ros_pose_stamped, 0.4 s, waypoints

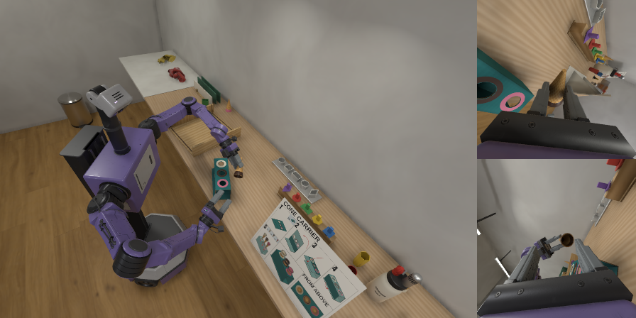R 519 -70 171, 51 82 26, 49 -2 -87, 70. L 570 129 189, 56 -45 -69, 62 -33 72, 30. Base. Camera 565 -686 1065, 0 70 -71, 100 7 7
right_pose: {position: {x: 0.5190, y: -0.0699, z: 0.1715}, orientation: {x: -0.607, y: 0.033, z: -0.379, w: 0.698}}
right_gripper: {position: 0.0701}
left_pose: {position: {x: 0.5699, y: 0.1290, z: 0.1889}, orientation: {x: 0.801, y: 0.452, z: 0.146, w: 0.364}}
left_gripper: {position: 0.0297}
base: {forward: 0.0000, left: 0.0000, turn_left: 0.000}

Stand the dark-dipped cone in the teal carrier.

right_pose: {position: {x: 0.5345, y: -0.0494, z: 0.1876}, orientation: {x: -0.593, y: 0.166, z: -0.348, w: 0.707}}
left_pose: {position: {x: 0.5279, y: 0.0532, z: 0.1987}, orientation: {x: 0.743, y: 0.486, z: 0.071, w: 0.455}}
left_gripper: {position: 0.0279}
